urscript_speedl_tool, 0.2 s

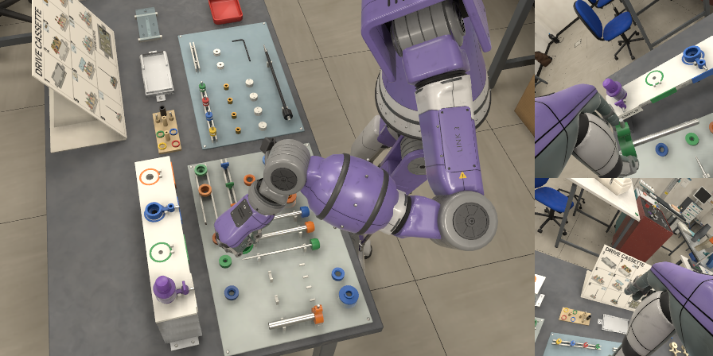R -59 661 953, 0 100 0, -99 0 11, 96, tips 15 -12 123, 21 106 124, 4 106 125, -13 107 122. L -43 930 500, 13 99 2, 91 -12 40, 15, tips 15 -26 124, 16 -68 125, 6 -45 62, -11 -43 56. Base. Camera 1141, 0 82 57, 100 0 0

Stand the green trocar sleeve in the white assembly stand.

speedl(in_tool([0.000, 0.000, 0.000, 0.00, 0.00, 0.00]), a=5) # right
rq_move(0) # right
set_thumb([0.000, 0.000, 0.000]) # right
set_index([0.000, 0.000, 0.000]) # right
set_middle([0.000, 0.000, 0.000]) # right
set_ring([0.000, 0.000, 0.000]) # right
speedl(in_tool([0.037, -0.075, -0.071, 0.44, 0.00, 1.57]), a=5) # left
rq_move(254) # left
set_thumb([0.000, 0.000, 0.000]) # left
set_index([0.000, 0.000, 0.000]) # left
set_middle([0.000, 0.000, 0.000]) # left
set_ring([0.000, 0.000, 0.000]) # left
set_base([0.000, 0.000, 0.00])
